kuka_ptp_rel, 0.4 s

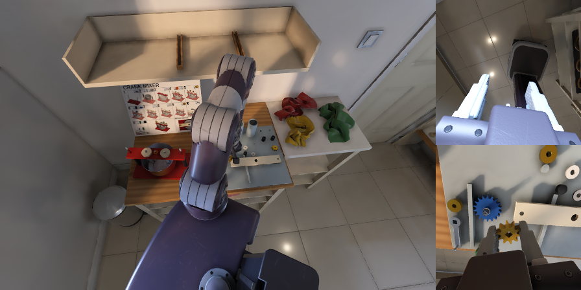R joints 85 37 34 111 3 -3 -46, 83 -471 107, 0 -1 -100, -68 -74 1, 35. L joints 17 -12 35 132 0 25 -17, 260 249 293, 0 0 -100, 0 -100 0, 60. Torso joints 834. Base. Head -67 58. Camera -33 -65 896, 21 -48 -85, -92 -40 0

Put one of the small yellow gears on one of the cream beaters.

R: PTP_REL {A1 -18.63, A2 -6.09, A3 1.61, A4 11.62, A5 -0.33, A6 -7.26, A7 6.63}
R: GRIP(0.4)
L: PTP_REL {A1 0.04, A2 -0.84, A3 1.54, A4 -0.87, A5 0.02, A6 0.18, A7 -0.06}
SET_torso({t1 1.2})
